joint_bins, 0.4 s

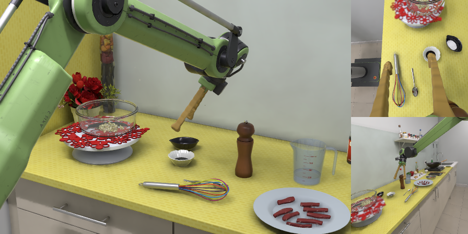R joints 7 45 113 30 98 76, 900 26 1066, -9 51 -85, 99 15 -1, 96. Torso joints 303. Camera -454 -716 1631, 82 46 -34, 49 -87 0

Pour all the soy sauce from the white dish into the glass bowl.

125 155 139 147 105 165 255 128
